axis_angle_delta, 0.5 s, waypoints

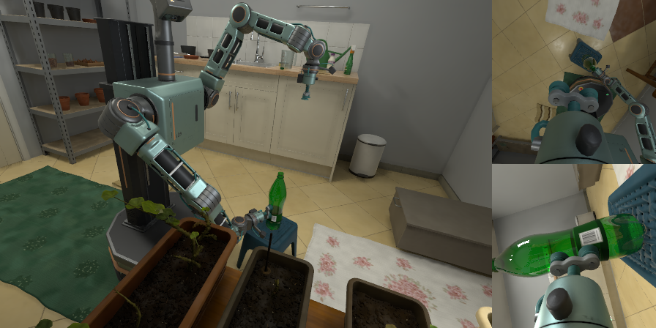R 470 168 367, 48 87 0, -1 0 -100, 0. L 524 320 891, 0 0 -100, 0 -100 0, 40. Camera 669 -770 1088, -31 84 -45, 92 37 7

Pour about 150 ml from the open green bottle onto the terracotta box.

right position: 0.5 -0.5 2.4; rotation: -0.10 0.04 0.99 4.6
left position: 0.0 0.0 0.0
